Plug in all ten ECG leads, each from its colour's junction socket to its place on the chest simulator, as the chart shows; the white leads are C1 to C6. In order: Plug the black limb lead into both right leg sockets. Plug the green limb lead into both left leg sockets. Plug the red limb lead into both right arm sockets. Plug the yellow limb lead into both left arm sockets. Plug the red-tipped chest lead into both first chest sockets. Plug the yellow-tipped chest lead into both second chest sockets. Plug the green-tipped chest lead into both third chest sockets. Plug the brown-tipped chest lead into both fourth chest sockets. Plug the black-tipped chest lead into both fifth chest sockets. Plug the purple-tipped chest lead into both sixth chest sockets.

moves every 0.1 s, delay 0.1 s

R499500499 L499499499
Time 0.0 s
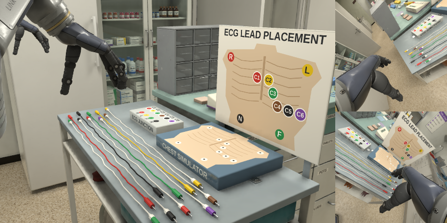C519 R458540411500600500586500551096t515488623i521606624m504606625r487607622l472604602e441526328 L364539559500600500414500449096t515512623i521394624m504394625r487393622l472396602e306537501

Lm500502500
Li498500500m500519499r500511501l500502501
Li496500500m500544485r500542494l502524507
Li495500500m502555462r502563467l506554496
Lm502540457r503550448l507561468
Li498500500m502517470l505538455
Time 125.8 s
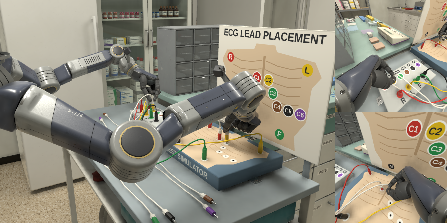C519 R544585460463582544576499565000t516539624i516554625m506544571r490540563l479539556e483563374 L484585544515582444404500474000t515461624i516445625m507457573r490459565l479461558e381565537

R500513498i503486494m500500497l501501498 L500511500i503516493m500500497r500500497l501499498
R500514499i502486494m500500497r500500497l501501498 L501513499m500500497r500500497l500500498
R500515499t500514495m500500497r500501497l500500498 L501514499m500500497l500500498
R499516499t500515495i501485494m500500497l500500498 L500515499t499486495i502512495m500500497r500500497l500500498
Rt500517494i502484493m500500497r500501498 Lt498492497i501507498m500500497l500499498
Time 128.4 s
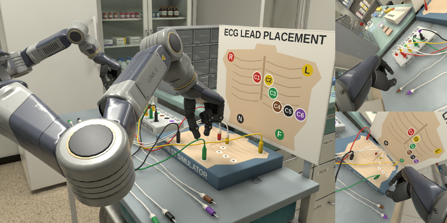C519 R518572420507599489582501558006t515532624i515562626m506544574r490541566l478539560e474550339 L443572540493599512408498461005t515468624i516439625m507456574r490460566l479461560e352550545

R471505469485501490500e489490484 L463506489516497507500
R471506469485502490500e490489486 L463506489517497507500
R471506469485502490500e491489489 L464507489517497507500
R472508469485502490500e491490489 L465510490516497507500
R473512470485503489500e494492492 L466515490516497508500
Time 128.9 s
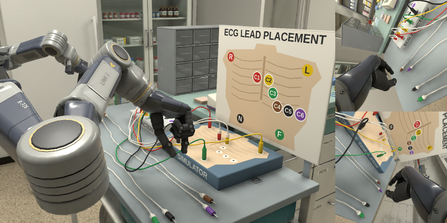C519 R503575402527588461584499555006t515532624i515562626m506544574r490541566l478539560e468545330 L422575536479588542410500456005t515468624i516439625m507456574r490460566l479461560e344544545

R474519473485503489500e499494497 L469521491517497508500
R478526476485502490500e504498504 L474526492516497507500
R484530484487502491500e513504513 L482528493514497506500
R490531491489502492500e519509522 L490530494513498506500e547498504
R494529495490501493500 L494529496511498505500e566472501
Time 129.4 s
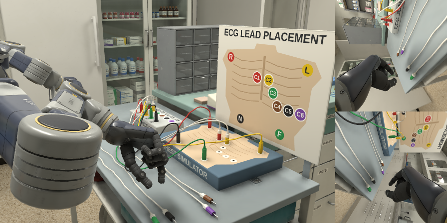C519 R491586387540568439585496552006t515532624i515562626m506544574r490541566l478539560e468543330 L406587532466569565413503451005t515468624i516439625m507456574r490460566l479461560e352541546

R496527497493501495500 L496525499508498503500e563469495
R498521498496501498500 L498519500505499502500e544483493
R498510499 L498510499e520496495
Le505499498
R498500500500500500500
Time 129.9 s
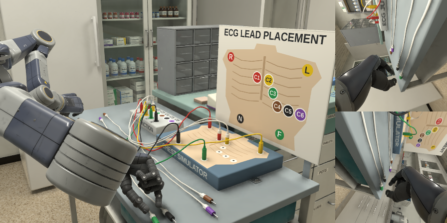C519 R490598385544557431586495551006t515532624i515562626m506544574r490541566l478539560e474549338 L405598532462557573413506450005t515468624i516439625m507456574r490460566l479461560e377532545

L499500500500500500500
hold
hold
hold
R500506501500504500500e521475527 L499506499
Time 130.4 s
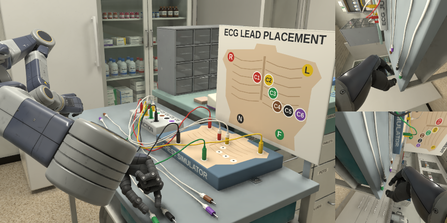C519 R490598386544557431586495551006t515532624i515562626m506544574r490541566l478539560e474549338 L405598532462557573414505450005t515468624i516439625m507456574r490460566l479461560e378532545

R502511502500509500500e534457552 L500512499500499500500
R503510503500510499500e524472545 L500513501
R502510502500508499500e511493526 L500512501
R499509500e505502512 L499509499
R498506499e502502505 L499506498
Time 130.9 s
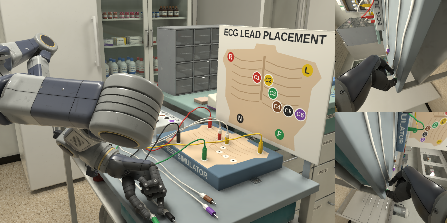C519 R491603386536557426592494540006t515532624i515562626m506544574r490541566l478539560e484537356 L405604532461557572414505449005t515468624i516439625m507456574r490460566l479461560e379536544

R499503499
L499502499t502500500
Rt501500500
hold
Rt502500500 Lt503501501
